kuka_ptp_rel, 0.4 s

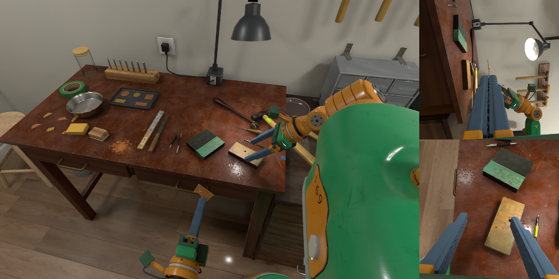R joints -51 -2 51 141 -125 63 -27, 224 -325 90, 65 -7 -75, -11 -99 -1, 66. L joints 20 13 -41 65 -58 61 -20, 327 -98 115, 0 -100 -1, -1 -1 100, 0. Torso joints 796. Camera 234 168 644, 17 -67 -73, -97 -23 -2

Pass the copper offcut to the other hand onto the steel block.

R: PTP_REL {A1 0.82, A2 11.67, A3 1.38, A4 -0.77, A5 11.35, A6 5.36, A7 -5.41}
L: PTP_REL {A1 0.00, A2 0.05, A3 0.00, A4 0.12, A5 -0.01, A6 -0.03, A7 0.09}
L: GRIP(0.2)
